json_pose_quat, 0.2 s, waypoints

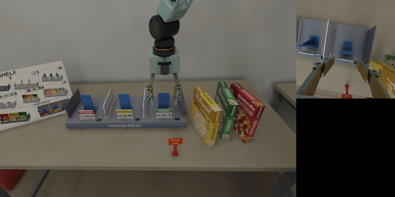R 500 -526 142, 1 -1 -100, -100 -6 -1, 96. Base. Camera 494 153 625, 10 -82 -57, -100 -8 -6
{"arm": {"position": [0.500, -0.526, 0.142], "rotation": [0.001, 0.726, -0.687, 0.009], "gripper": 0.096}, "base": [0.000, 0.000, 0.000]}

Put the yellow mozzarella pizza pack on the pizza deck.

{"arm": {"position": [0.500, -0.526, 0.202], "rotation": [0.004, 0.716, -0.698, 0.004]}, "base": [0.001, 0.000, 0.000]}
